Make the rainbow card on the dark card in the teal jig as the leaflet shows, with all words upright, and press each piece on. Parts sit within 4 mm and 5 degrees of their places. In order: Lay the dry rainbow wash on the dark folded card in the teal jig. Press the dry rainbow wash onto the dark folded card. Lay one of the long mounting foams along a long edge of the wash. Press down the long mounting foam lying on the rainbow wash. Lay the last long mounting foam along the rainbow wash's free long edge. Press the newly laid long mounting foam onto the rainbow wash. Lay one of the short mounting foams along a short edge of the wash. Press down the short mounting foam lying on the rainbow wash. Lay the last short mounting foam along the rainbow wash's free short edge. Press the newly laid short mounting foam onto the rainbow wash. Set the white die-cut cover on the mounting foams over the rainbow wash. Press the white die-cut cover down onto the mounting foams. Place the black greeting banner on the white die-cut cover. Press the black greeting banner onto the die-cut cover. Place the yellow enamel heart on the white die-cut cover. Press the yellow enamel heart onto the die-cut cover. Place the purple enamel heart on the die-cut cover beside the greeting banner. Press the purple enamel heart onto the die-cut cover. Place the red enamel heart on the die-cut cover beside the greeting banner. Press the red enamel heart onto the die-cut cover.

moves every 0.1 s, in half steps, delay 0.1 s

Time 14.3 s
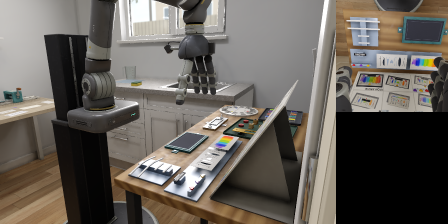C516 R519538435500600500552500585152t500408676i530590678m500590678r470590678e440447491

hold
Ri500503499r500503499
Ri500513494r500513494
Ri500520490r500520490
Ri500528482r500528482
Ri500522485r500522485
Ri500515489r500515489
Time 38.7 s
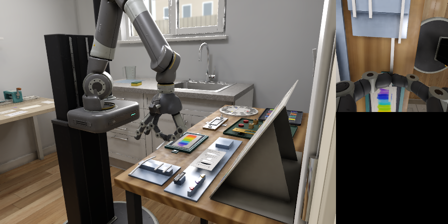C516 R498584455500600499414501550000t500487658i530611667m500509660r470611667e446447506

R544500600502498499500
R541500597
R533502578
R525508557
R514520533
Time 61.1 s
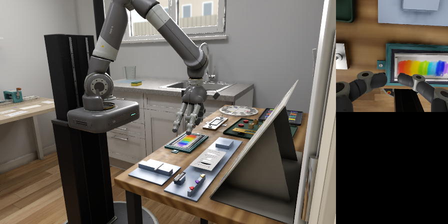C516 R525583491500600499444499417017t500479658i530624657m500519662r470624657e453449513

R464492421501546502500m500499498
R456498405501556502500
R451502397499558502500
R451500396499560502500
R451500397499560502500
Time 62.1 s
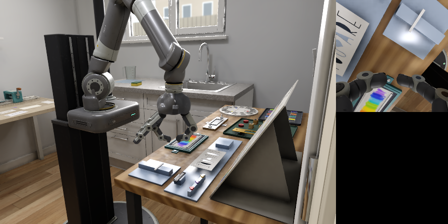C516 R499582435498600501401497515016t500479658i530624657m500518660r470624657e459451500

R456506407499552502500
R463508421498546501500
R474508445498532501500
R484506467498518501500
R494502485498508501500
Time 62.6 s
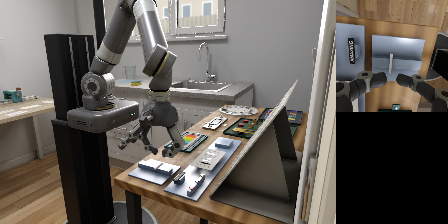C516 R490584417497600502413496550016t500479658i530624657m500518660r470624657e468457492

hold
hold
R501500502
hold
R500506500
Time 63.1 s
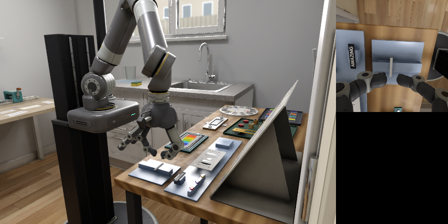C516 R490584416497600502414497551016t500479658i530624657m500518660r470624657e468457492

R499514498
R498524499
R498530499
R499526498
R500518500
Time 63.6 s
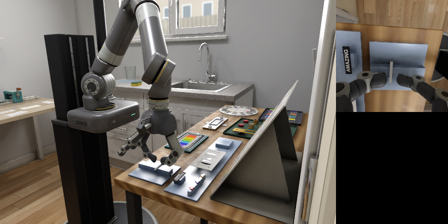C516 R489590416497600502414496550016t500479658i530624657m500518660r470624657e471459489

R498510501
R500506500
hold
hold
hold
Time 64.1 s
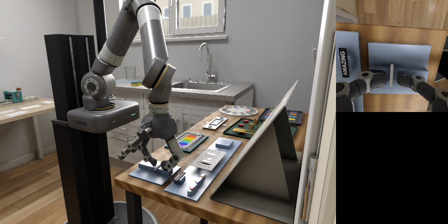C516 R489591416497600502414497550016t500479658i530624657m500518660r470624657e472460489

Rt500504500m500496500
Rt500505500m500495500
R500502500m500495500
Rt500504500m500495500
Rt500503500m500495500
Rt500503500m500495500
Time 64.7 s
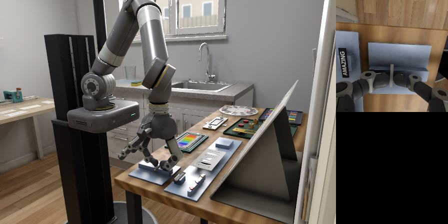C516 R489592416497600502414497550004t500484658i530624657m500512660r470624657e472460489

Rt500504500m500495500
Rt500504500
Rt500504500m500499500
Rt500500499m500498499
Rt500501498i500496503m500496497r500496503
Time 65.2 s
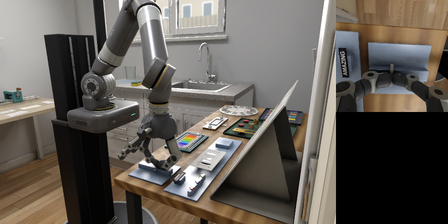C516 R489592416497600502414497550000t500488658i530624657m500509661r470624657e472460489

R498502501i500493506r500493506
Rt500502499i500492506m500495498r500492506
R500500500i500493505m500496498r500493505
Ri500493505r500493505
hold
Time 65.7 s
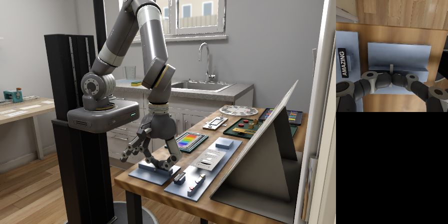C516 R489592416497600502414497550000t500487658i530614665m500508661r470614665e472460489

R500492500
R501484502
R502474506500496500500i500498501r500498501
R505470511500488500500
R512478526501472502500
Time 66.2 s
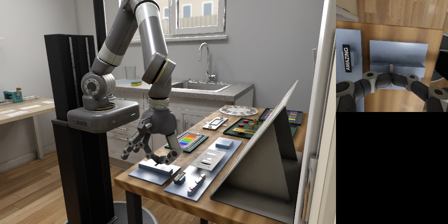C516 R490587417497600501412497547000t500487658i530610667m500508661r470610667e469458491

R517492545499456502500
R526498561499440502500
R529498571501430502500
R530500575501426504500
R530500575501426504500
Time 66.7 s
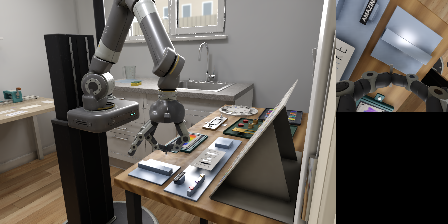C516 R497585434495600498401494490000t500487658i530610668m500508661r470610668e460452498

R530500575501426502500
R530500575499426502500
R530500575499426502500
R529502571501430502500
R523510558501442502500
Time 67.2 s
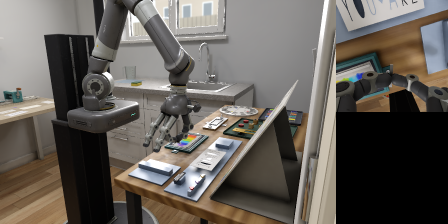C516 R505586455495600493433492427000t500487658i530610668m500508661r470610668e453449504

R517518543501458502500
R510528526502476501500
R505534511502490499500
R501530502
R500520500
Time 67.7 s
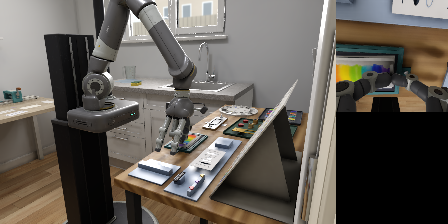C516 R508593461496600492451491413000t500487658i530610668m500508661r470610668e457451505

R499510498500500500500
R499506498
hold
hold
R498500499m500497499
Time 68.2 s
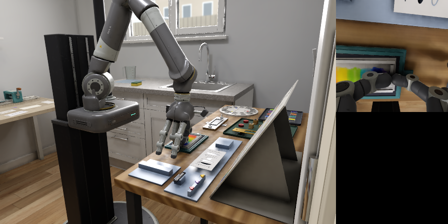C516 R508594461496600492451491413000t500487658i530610668m500509661r470610668e459451505

R498498499t500501500m500499500
R500494500t500499500m500501500
R501490502t500497500m500502500
R504492507503500497500t500493500i500507495m500509499r500507495
R508496514507500496500t500495500i500510493m500508499r500510493
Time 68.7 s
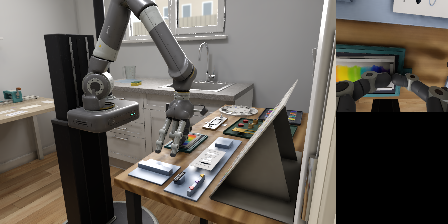C516 R508593462497600493451493413003t500485658i530611667m500511661r470611667e457450504

R508500514509500495500i500510493r500510493
R506502513509500495500i500507495m500502500r500507495
R502506508t500499500i500506496r500506496
R501510502
R500510500i500502498
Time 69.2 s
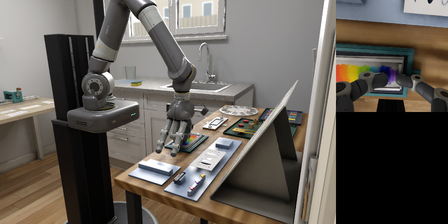C516 R510594465499600499451499413012t500481658i530624657m500517660r470624657e457451503

R500510500
R501512502502500499500i500503497r500502498
R501512502m500501503
hold
Rm500502504r500503497
Rm500502505
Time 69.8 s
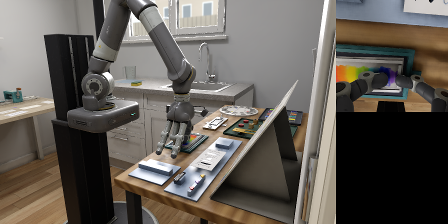C516 R510595464500600499450499413011t500481658i530623659m500516657r470622659e458451503

hold
R501510502m500503506
R501504502
R501496502m500504507
R501488502
R500484500
R499488498m500501500
